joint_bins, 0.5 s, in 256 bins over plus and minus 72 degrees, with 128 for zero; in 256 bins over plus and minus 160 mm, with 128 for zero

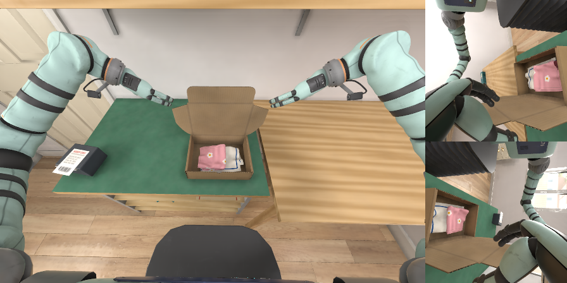R joints 53 65 -21 99 143 -92 -69, 506 -211 315, 54 34 -77, -53 84 0, 63, tips 12 1 104, 18 77 105, 4 77 106. L joints 55 59 -21 101 137 -91 -64, 507 171 314, 54 -35 -76, 54 84 -1, 54, tips 13 -6 105, 18 -73 105, 3 -73 105. Torso joints 254. Base. Camera 131 1 592, 60 1 -80, 2 -100 0

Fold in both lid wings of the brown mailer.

131 111 121 113 113 131 120 200 128 128 128 128 128 128 128 128 128 131 111 121 110 114 130 117 200 128 128 128 128 128 128 128 128 128 128 128 128 128
